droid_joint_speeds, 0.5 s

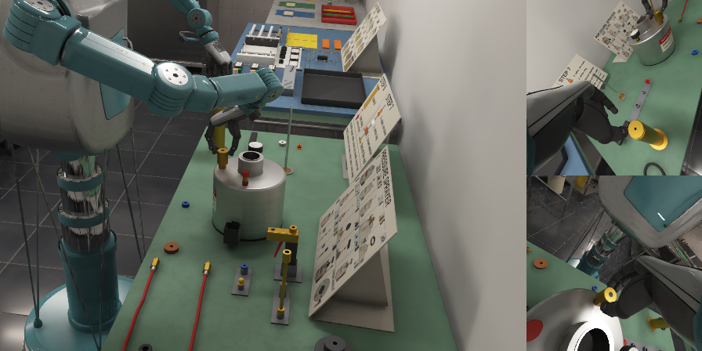R joints 68 -1 -74 51 93 -103 -116, 414 -11 219, 0 -1 -100, -98 22 0, 29, tips 15 24 124, 24 68 125, 7 69 125. L joints 41 103 -73 118 100 -19 -25, 330 425 250, 0 0 -100, -87 50 0, 18, tips 15 -24 124, 15 -70 125, 6 -44 74. Torso joints 394. Base. Camera 607 -1321 868, -5 88 -48, 99 10 6

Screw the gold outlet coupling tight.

[-0.01, 0.02, 0.02, 0.03, 0.00, 0.02, 0.05, 0.90, 0.001, 0.019, -0.003, -0.001, -0.010, -0.002, -0.001, -0.010, -0.002, 0.00, 0.00, 0.00, 0.00, 0.00, 0.00, 0.00, 0.81, 0.000, 0.000, 0.000, 0.000, 0.000, 0.000, 0.000, 0.000, 0.000, 0.000, 0.000, 0.000, 0.000]
